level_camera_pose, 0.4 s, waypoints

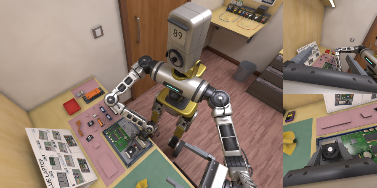R -95 977 268, -59 64 -50, -65 0 76, 54. L 105 490 99, -82 7 57, 58 3 82, 110. Base. Camera 1020, -2 80 60, 100 3 0
R476744317441564450435500576054 L526622275418507557558503582110 B500500500

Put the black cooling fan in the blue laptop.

R476745317441564450435500576050
